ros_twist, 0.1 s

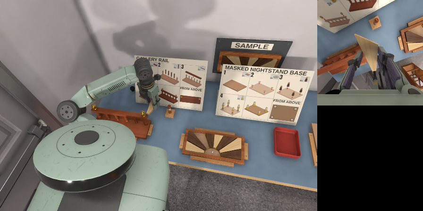R 548 -38 216, 4 0 -100, -48 -88 -2, 40. Base. Camera -42 -269 1047, 56 19 -81, 17 -98 -12

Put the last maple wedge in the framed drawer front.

twist: {linear: {x: -0.086, y: -0.259, z: -0.002}, angular: {x: -0.02, y: -0.05, z: 0.77}}
gripper: {position: 0.031}
cmd_vel: {linear: {x: 0.000, y: 0.000}, angular: {z: 0.00}}
